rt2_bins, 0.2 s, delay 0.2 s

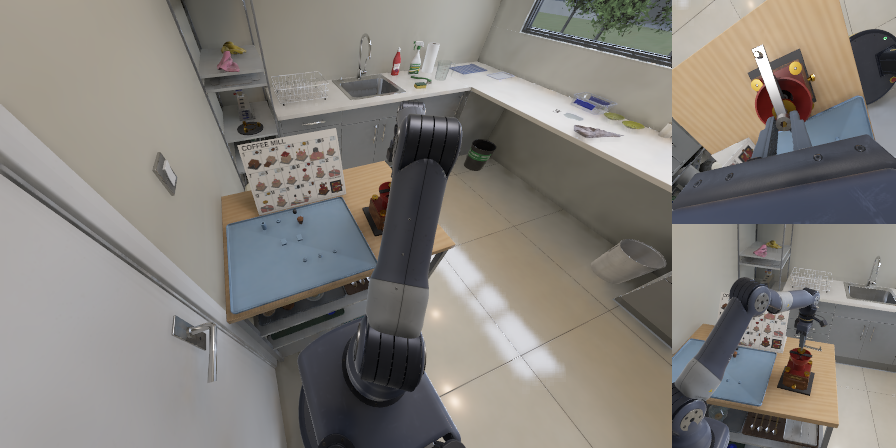R 542 -326 231, -1 -1 -100, -97 24 1, 20. Base. Camera 13 123 748, 60 -24 -76, -38 -93 0

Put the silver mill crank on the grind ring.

0 128 128 126 128 128 128 235 128 128 128
